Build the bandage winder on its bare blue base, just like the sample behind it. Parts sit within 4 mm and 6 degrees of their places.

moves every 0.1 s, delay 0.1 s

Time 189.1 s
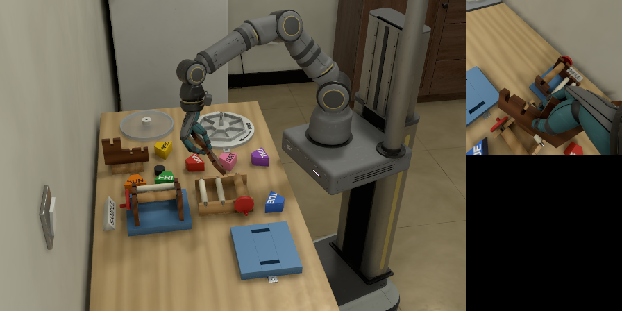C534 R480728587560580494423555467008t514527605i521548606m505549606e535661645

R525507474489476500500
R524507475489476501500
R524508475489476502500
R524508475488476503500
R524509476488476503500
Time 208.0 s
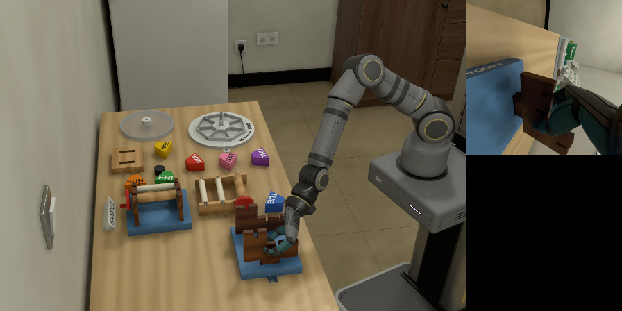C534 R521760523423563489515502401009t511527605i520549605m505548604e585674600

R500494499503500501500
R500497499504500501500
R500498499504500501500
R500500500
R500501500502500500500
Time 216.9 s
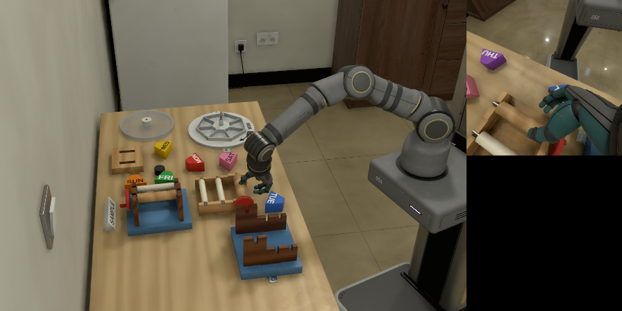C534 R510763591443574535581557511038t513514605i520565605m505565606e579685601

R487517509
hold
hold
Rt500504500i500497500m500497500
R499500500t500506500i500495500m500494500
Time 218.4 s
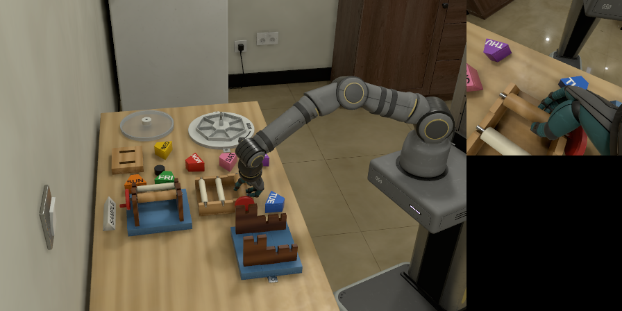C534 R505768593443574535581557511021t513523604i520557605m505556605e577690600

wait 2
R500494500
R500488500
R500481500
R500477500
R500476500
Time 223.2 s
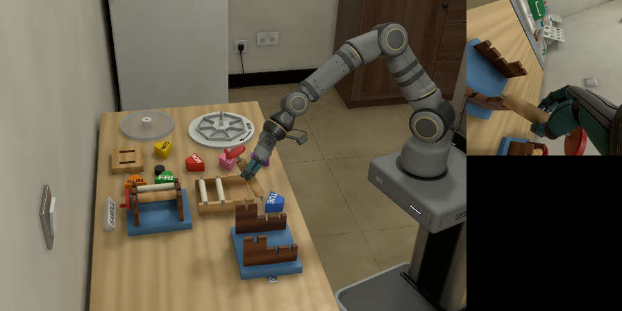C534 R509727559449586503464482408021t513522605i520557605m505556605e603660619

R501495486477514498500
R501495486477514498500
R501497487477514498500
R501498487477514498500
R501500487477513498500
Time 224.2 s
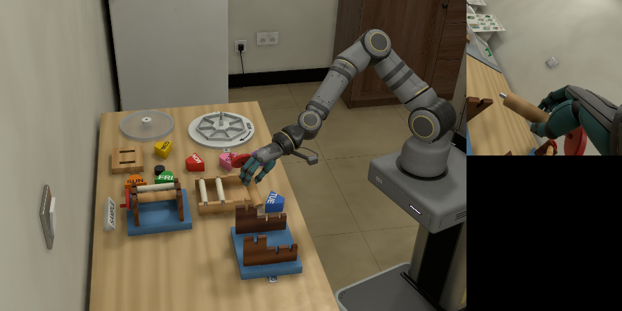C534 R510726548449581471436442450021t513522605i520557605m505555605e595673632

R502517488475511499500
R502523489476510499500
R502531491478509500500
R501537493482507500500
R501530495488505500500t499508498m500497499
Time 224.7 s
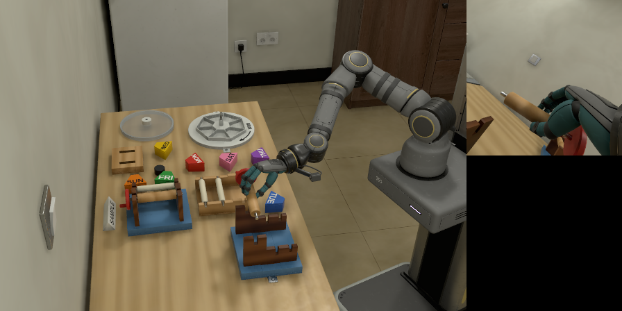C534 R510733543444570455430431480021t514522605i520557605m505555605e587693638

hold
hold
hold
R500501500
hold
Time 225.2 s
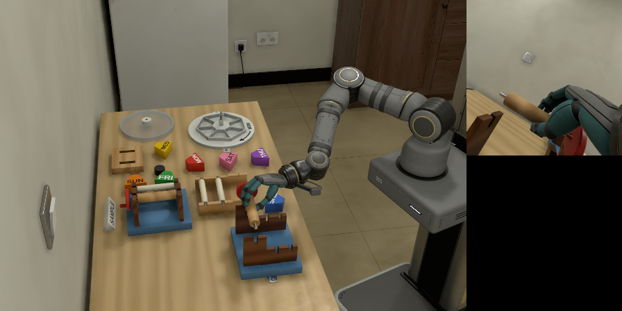C534 R510740542442565450429430491021t513522605i520557605m505555605e584704638

R500501500
R500508500
R500514500
R500515500
R500511500e499511500
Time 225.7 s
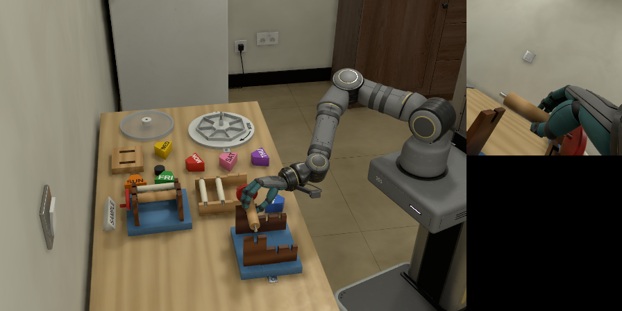C534 R510743542442565450429430490021t513522605i520557605m505555605e584705638

R500506500
hold
hold
hold
R499500500501498500500
R498500501501497500500
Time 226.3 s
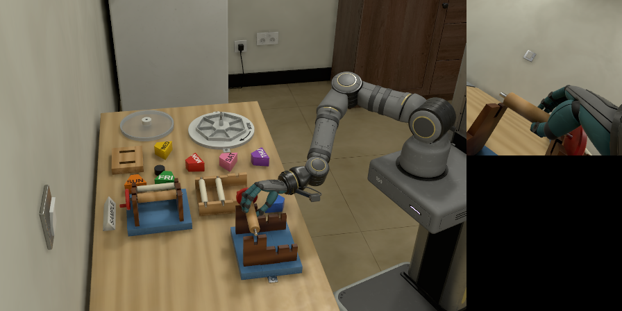C534 R510745542442565450429430491021t513522605i520557605m505555605e584708638

R498501501
hold
R500503500
R500505500
R500507500
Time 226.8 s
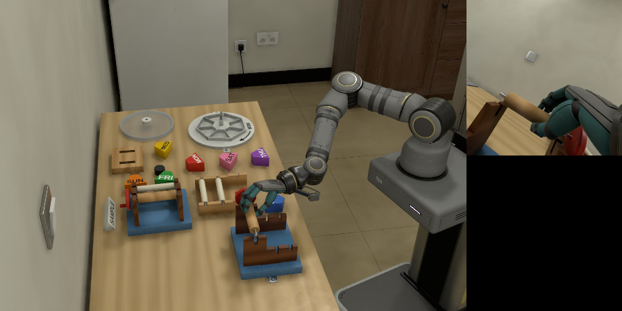C534 R510745542443565449430430488021t513522605i520557605m505555605e584708638

R500508500
R500508500
R500508500
hold
hold
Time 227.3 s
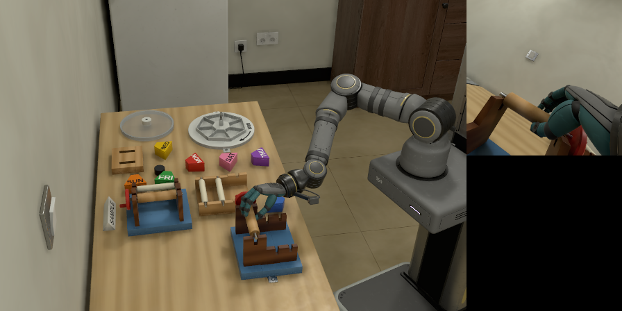C534 R510748542443565449430430488021t513522605i520557605m505555605e584710638

hold
hold
hold
R500504500
R500507500500500501500
R500511500
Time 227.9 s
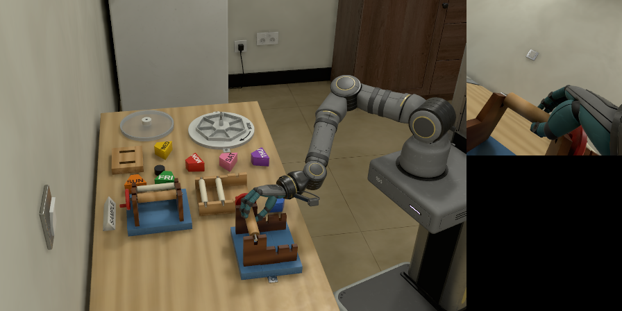C534 R510750542443565449430430488021t513522605i520557605m505555605e584711638

R500511500
R500509500
R500506500
hold
hold
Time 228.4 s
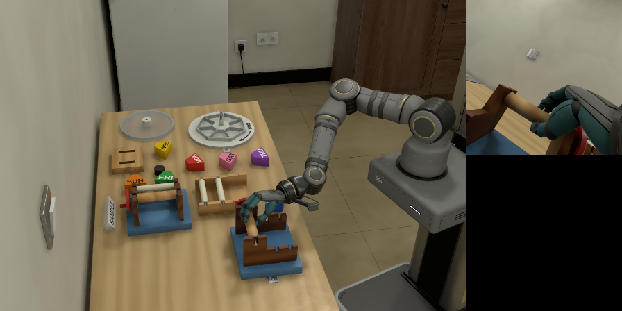C534 R510753542443565449430429488021t513522605i520557605m505555605e583714637

R500501500
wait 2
Rt500505499m500497499
R499501500t500502500i500499500m500499500
Rt500499500i500501500m500501500
R500500500t500499500i500501500m500501500
Rt500498500i500502500m500502500
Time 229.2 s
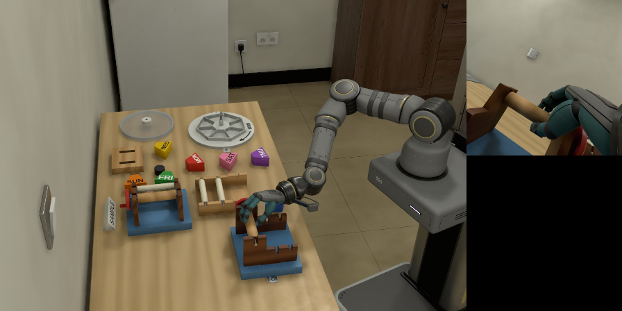C534 R510754542443565449430429488023t513522605i520558605m505557606e583714637

Rt500497500i500502500m500503500
Rt500494500i500505500m500506500
Rt500494500i500505500m500507500
hold
R500499501
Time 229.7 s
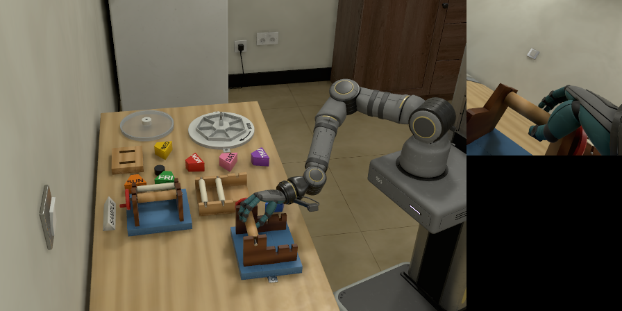C534 R510754542443565449430429488035t513516605i521564605m506564606e583714637

R505494505
R510486510t500501500i499498500m500498500e508492513
R513473514
R511462516501501500500
R499452517503503500500
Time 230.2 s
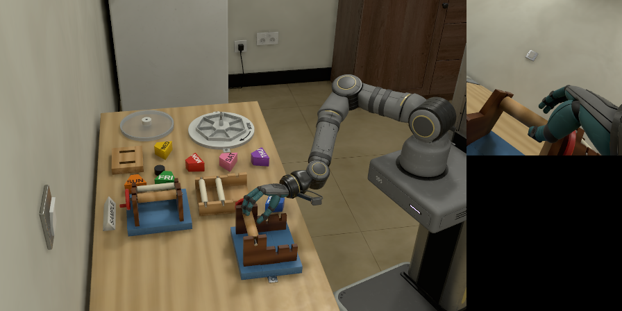C534 R513749545443565449430429488035t513515605i520563605m506563606e585712640

R487449521505505500500
R478456532507507500500e516455505
R476470545508509500500e520463509
R479490555509510500500e521477513
R483507561510510500500e521488516
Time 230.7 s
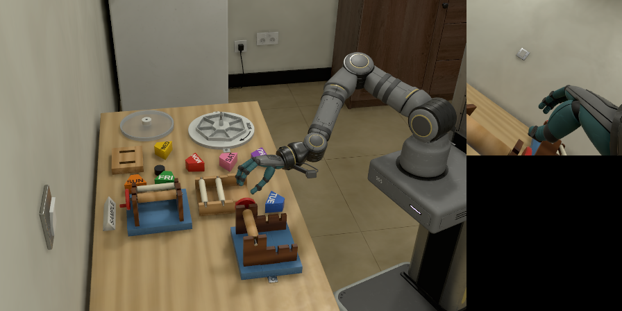C534 R507733556439568459429430488034t513516605i520562605m506563606e591695644

R488522562510510499500e519499518
R492532561509510499500e517506518
R495539558509510500500e514512517
R495544555509509500500e510516514
R492547550509509500500e505522511
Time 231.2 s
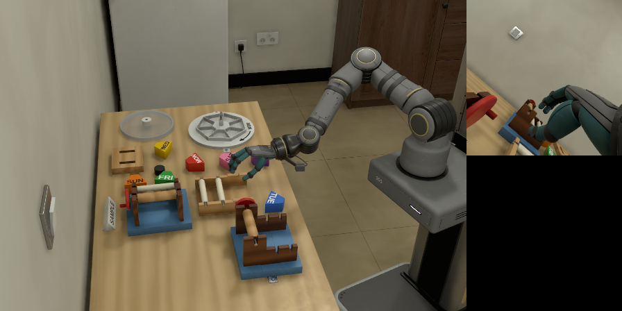C534 R503743580435572476428432489034t513516605i520562605m506563606e598694650

R487547544508508500500
R484542534507507499500
R484535524505506499500
R489523513
R493512507502502500500
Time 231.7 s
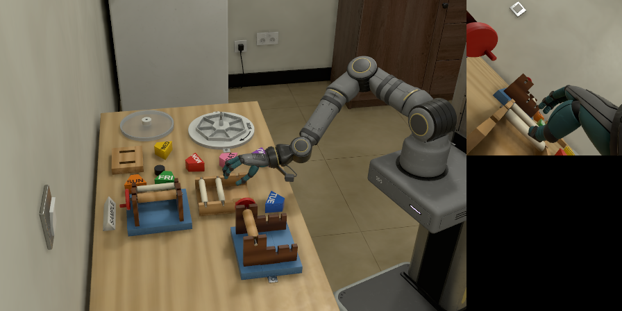C534 R498759596434574489426433490034t513516605i520562605m506563606e598702653

R497505502
hold
hold
hold
R492508498t500503500i500498500m500497500
R484516497t500504499m500497499
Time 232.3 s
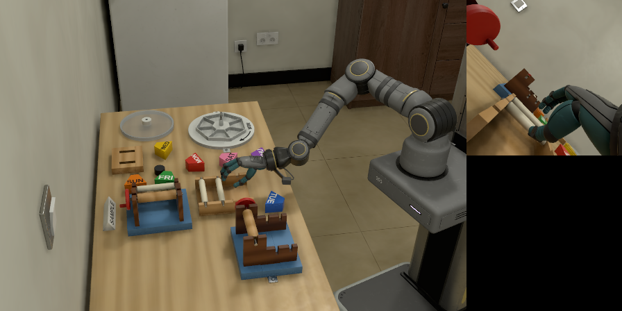C534 R497761597434574491426433490034t513516605i520562605m506563606e597704652

R479523496500501500500t500502500
R479524496m500499500
R485517497e490519492
hold
hold
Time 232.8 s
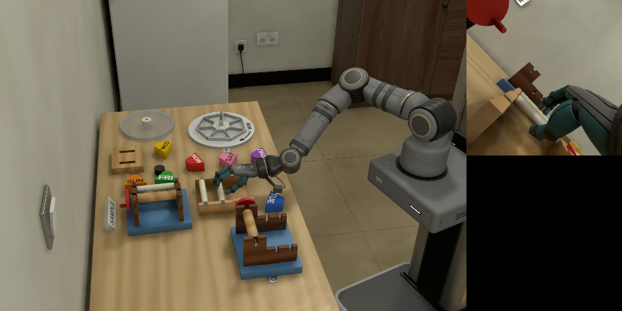C534 R491768596434574491426433490029t513518605i520560605m505560605e592711648

R499501500t500503500i500497500m500497500
Rt500505500i500495500m500495500
Rt500505500i500495500m500495500
Rt499505500i500495500m500495500
Rt499504500i500495500m500494500
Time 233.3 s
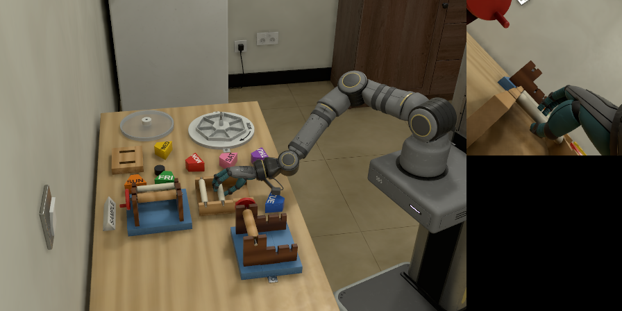C534 R490769595434574491426433490021t513522605i520556605m505556605e592712648

Rt500504500i500495500m500494500
Rt500500499i500494500m500499500
Rt500503499i500498499m500498499
Rt500506498m500497498
hold
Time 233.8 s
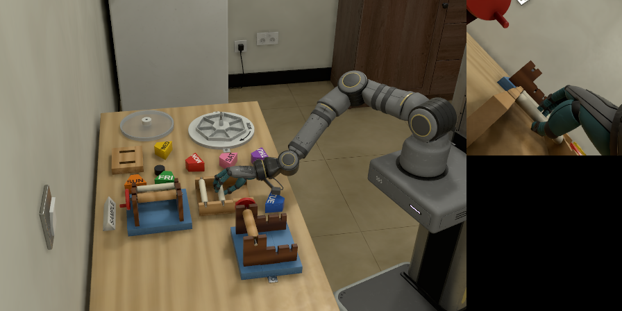C534 R490769595434574491426433491015t513524604i520551606m506552606e592712648

hold
Rt501505499
hold
hold
R500494500
R500488500
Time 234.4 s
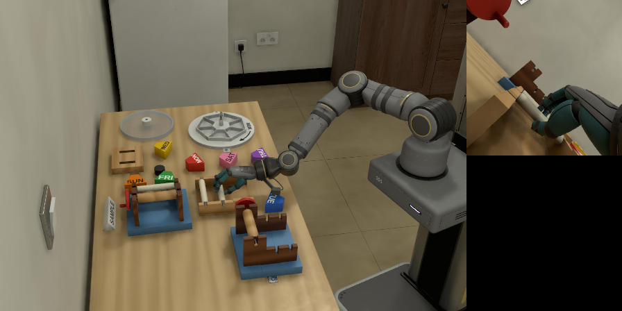C534 R490769595434574491426433490014t513525604i520552605m506552605e592712648

R500482500
R500478500
R499477500
R500478499
R500484499
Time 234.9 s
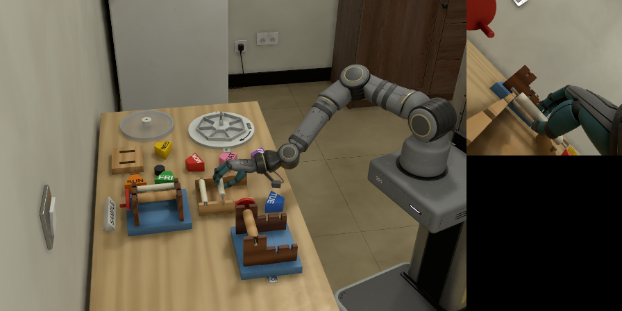C534 R490762596434574491426433490014t513525604i520552605m506552605e592707648

hold
hold
hold
hold
hold
R502491497
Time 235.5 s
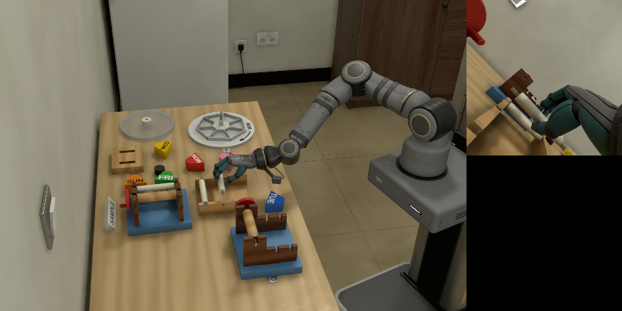C534 R490759595434574491426433491014t513525604i520552605m506552605e593704648

R505481492
R511469482500499500500e503477497
R517462472e503471494
R523460462501499500500e502468490
R527460455e500466486
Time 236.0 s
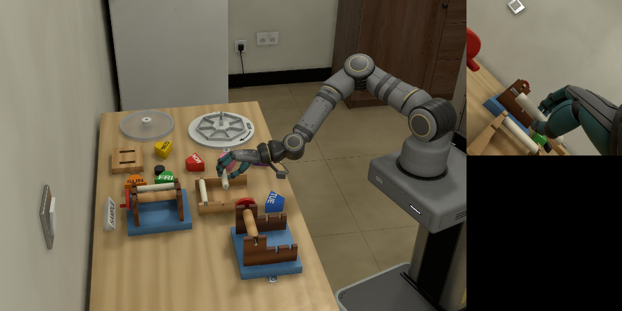C534 R493750590434574491426433490014t513525604i520552605m506552605e594698648

R529463450501499500500t499504499e497468481
R529466446e494472478
R527471443e490477474
R526475440501499500500e486483470
R525481438e482490467
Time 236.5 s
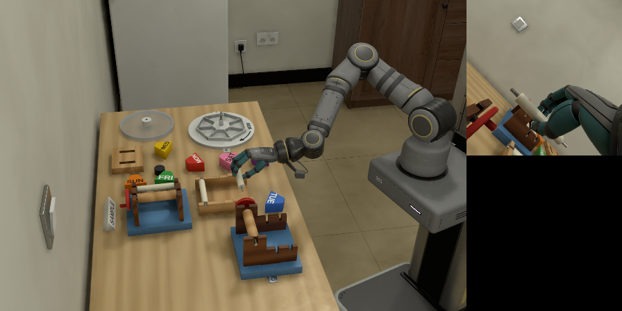C534 R504736570434574491427433489014t513525604i520552605m506552605e592686641

R527488437
R530499439500499500500
R533510443
R535525453500499500500e477516464
R534538465e478523470
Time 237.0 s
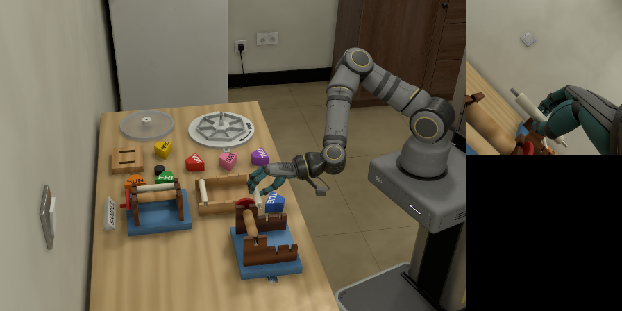C534 R515735547434574491427433488014t512525604i520552605m506552605e585684627

R528547478e481527477
R521550489e484528482
R513544496e488525487
R507535499e492519491
R503523500e495513495
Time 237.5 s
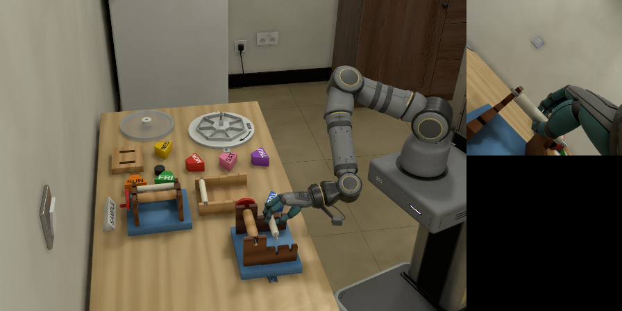C534 R524752539434574491427433487014t512525604i520552605m506552605e578694618

R501513500e497509497
R500506500
hold
hold
hold
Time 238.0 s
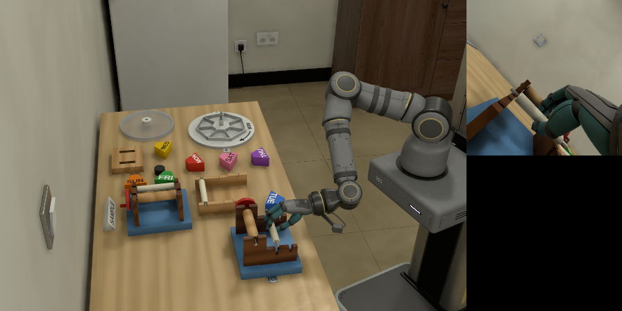C534 R524756539434574490427433487014t512525604i520552605m506552605e576697616

hold
R500500501
R500501501499501499500
R500503501t501505499
R500505500
R500506500
R500506500
R499507500
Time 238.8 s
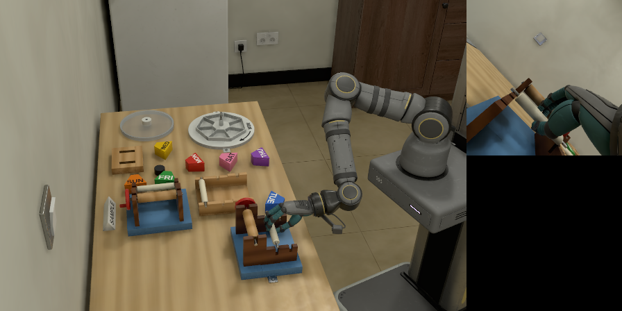C534 R524758539434575490426434488014t513525604i520552605m506552605e576698616

R499506501
R500505500
hold
R500501500
hold
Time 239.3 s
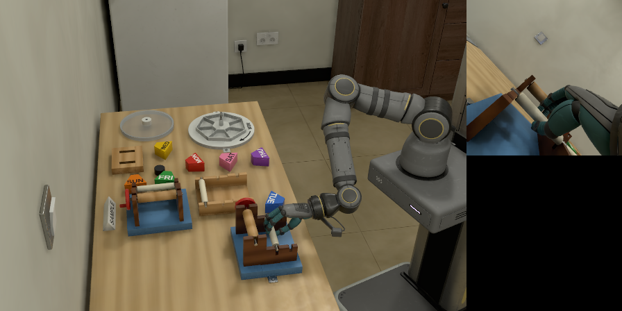C534 R524760539434575490426434488014t513525604i520552605m506552605e575699615

hold
R500503501
R500507501500499501500
R500511500
R500512500
R499509500
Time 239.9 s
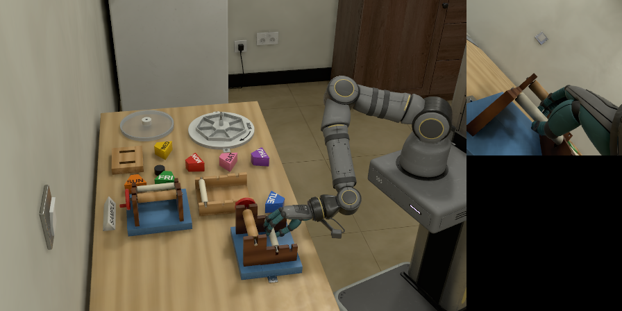C534 R524762539434574490427433488014t513525604i520552605m506552605e575700615

R499506500
hold
R500502500
hold
hold
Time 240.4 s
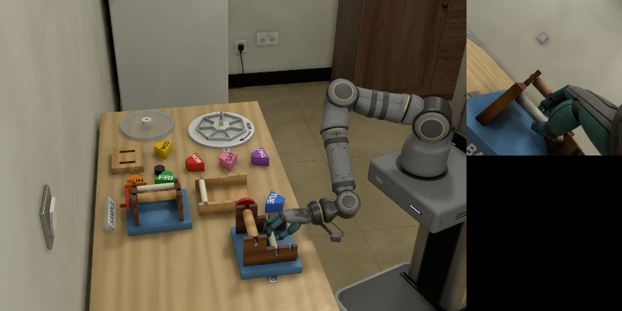C534 R524764539434574490427433488014t513525604i520552605m506552605e575702614

hold
Rt500502500m500499500
R500501500t500499500i500499500m500499500
Ri500501500m500501500
R500500500t500498500i500502500m500502500
Rt500498500i500503500m500503500
Rt500497500i500504500m500504500
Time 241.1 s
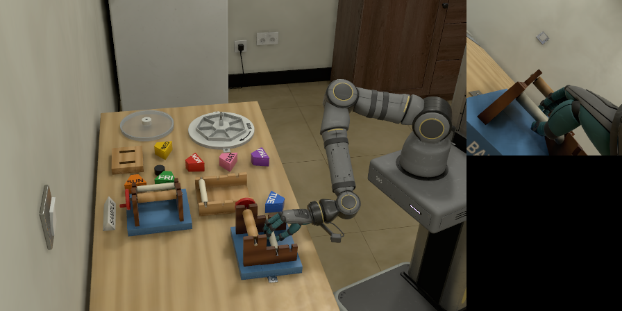C534 R524765539434574490427433488017t513524604i520553605m506553606e575702614

Rt500495500i500506500m500507500
R501498501
R506492502
R512483503e503491507
R515469502t500497500i500503500m499502500e506482511
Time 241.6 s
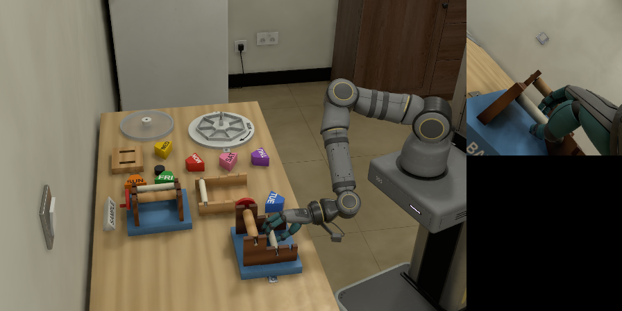C534 R525764539434574490427433488029t513519604i520560605m506560606e575702614

R511456502e509475513
R496446503e513469516
R479443506e516467518
R466449518e519470525
R459458533e522475531
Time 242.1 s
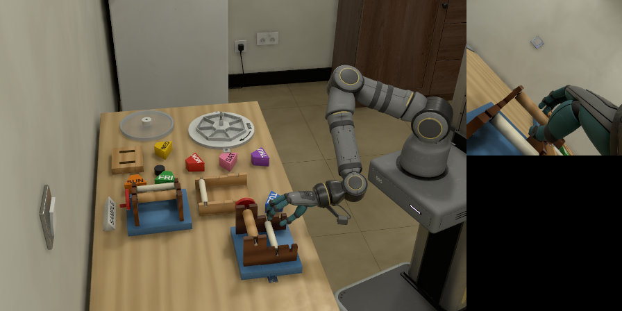C534 R526748541434574490427433488034t513516604i520563605m505562606e578692620

R458472548500501500500e524482538
R460485559e525489540
R465498566e526495540
R470508569e525501539
R470517568e521509535
